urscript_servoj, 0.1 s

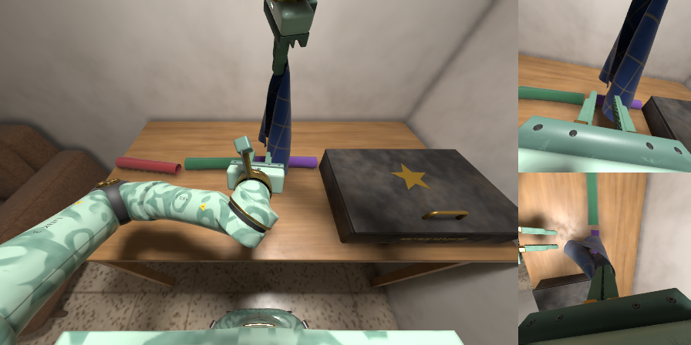R joints 143 8 -119 73 149 -89 157, 581 -42 392, 32 3 -95, 92 23 32, 2. L joints 69 14 -84 128 41 -136 -51, 480 -4 219, 94 -10 -33, -10 -99 0, 28. Torso joints 280. Base. Head 0 50. Camera 167 0 530, 64 0 -77, 0 -100 0
servoj([2.5001, 0.1444, -2.0761, 1.2682, 2.5925, -1.5459, 2.7336]) # right
rq_move(251) # right
servoj([1.1985, 0.2512, -1.4665, 2.2341, 0.7110, -2.3660, -0.8905]) # left
rq_move(189) # left
set_torso([0.280])
set_base([0.000, 0.000, 0.0000])
set_head([-0.0013, 0.8723])

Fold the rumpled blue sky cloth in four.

servoj([2.5004, 0.1444, -2.0764, 1.2681, 2.5929, -1.5459, 2.7346]) # right
rq_move(255) # right
set_base([0.000, 0.000, -0.0001])
set_head([-0.0036, 0.8723])
